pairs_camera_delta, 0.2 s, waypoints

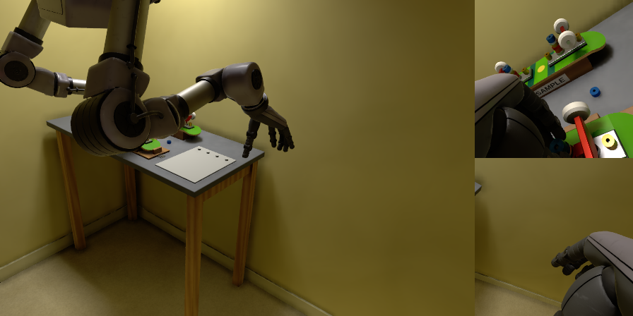R 67 -24 868, -8 90 43, 76 -22 61, 96, tips 15 -12 123, 26 105 124, 5 106 125, -16 106 122, -40 102 103. L -397 -131 1309, -8 90 43, -40 37 -84, 11, tips 15 -31 124, 21 -57 125, 5 -57 125, -12 -41 58, -27 -38 54. Base. Camera 1348, 8 -90 -43

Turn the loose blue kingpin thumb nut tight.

R: position x=+0 y=+0 z=+0 thumb thumb_x=+0 thumb_y=+0 thumb_z=+0 index index_x=+0 index_y=+0 index_z=+0 | L: position x=+0 y=+0 z=+0 grip=-11 thumb thumb_x=+0 thumb_y=-6 thumb_z=-2 index index_x=+0 index_y=+4 index_z=-1 middle middle_x=+0 middle_y=+4 middle_z=-1 ring ring_x=+0 ring_y=-1 ring_z=-2 little little_x=+0 little_y=-1 little_z=-2 | base forward=+0 left=+0 turn_left=+0.0
